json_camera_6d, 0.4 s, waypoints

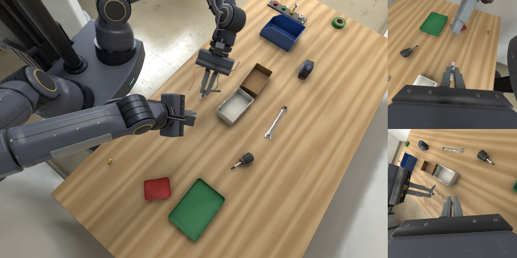R -6 -41 644, 53 -4 85, -4 100 8, 4. L 38 -129 708, -30 85 44, -92 -38 9, 9. Camera 772, 5 -37 -93
{"right": {"position": [-0.006, -0.041, 0.644], "rotation": [0.846, 0.077, -0.528, -0.042, 0.996, 0.079], "gripper": 0.004}, "left": {"position": [0.038, -0.129, 0.708], "rotation": [-0.246, 0.374, -0.894, -0.920, -0.380, 0.094], "gripper": 0.009}}

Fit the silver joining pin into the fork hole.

{"right": {"position": [0.015, -0.081, 0.633], "rotation": [0.719, -0.285, -0.635, 0.314, 0.947, -0.070], "gripper": 0.000}, "left": {"position": [0.066, -0.125, 0.704], "rotation": [-0.438, 0.178, -0.881, -0.711, -0.668, 0.218], "gripper": 0.000}}
